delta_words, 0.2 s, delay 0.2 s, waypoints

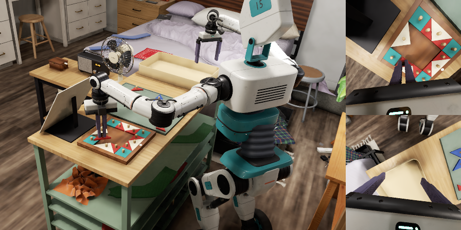R 262 726 1833, 0 100 0, -89 0 -46, 128. L -240 846 1175, 0 100 0, 94 0 34, 10. Base. Camera 1687, 4 52 85, 100 -8 0

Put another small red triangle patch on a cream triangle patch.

R right 0 L down 12 cw 1 close 10 B500500500
